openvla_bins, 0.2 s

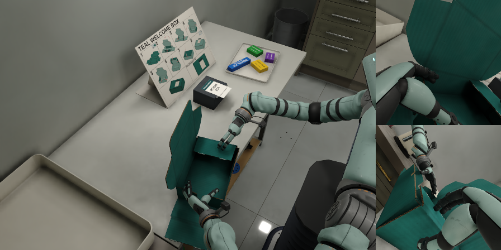R 139 75 1215, -48 79 37, -41 17 -90, 54, tips 12 4 104, 19 67 105, 3 74 105. L 49 209 1083, 29 -47 83, 95 20 -22, 81, tips 13 9 103, 18 -87 105, 6 -87 105. Base. Camera 1860, 0 -68 -73

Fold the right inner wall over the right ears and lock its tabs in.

123 129 127 130 117 117 171 128 128 128 128 131 128 128 128 128 128 128 128 128 128 128 255 128 128 128 128 128 128 127 128 128 128 128 128
